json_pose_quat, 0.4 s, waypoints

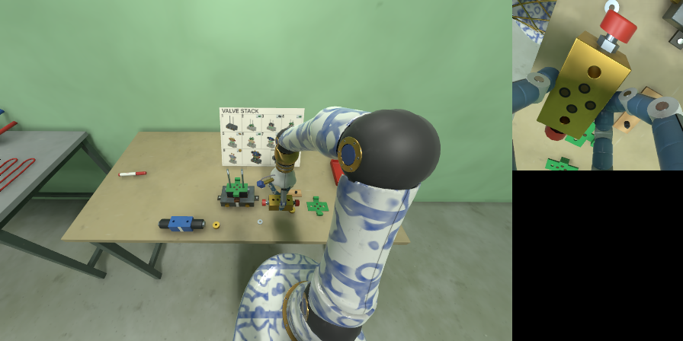R 411 60 144, -11 0 -99, 99 -1 -11, 30, tips 0 -46 146, 5 10 142, -5 10 142. Base. Head 0 48. Camera 19 151 731, 67 0 -74, 0 -100 0
{"arm": {"position": [0.411, 0.060, 0.144], "rotation": [0.039, -0.710, -0.703, 0.036], "gripper": 0.030, "thumb": [0.000, -0.046, 0.146], "index": [0.005, 0.010, 0.142], "middle": [-0.005, 0.010, 0.142]}, "base": [0.000, 0.000, 0.000], "head": [0.001, 0.839]}

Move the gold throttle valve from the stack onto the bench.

{"arm": {"position": [0.382, 0.012, 0.074], "rotation": [0.043, -0.709, -0.703, 0.037], "gripper": 0.015, "thumb": [0.000, -0.013, 0.136], "index": [-0.016, -0.009, 0.122], "middle": [0.016, -0.009, 0.122]}}
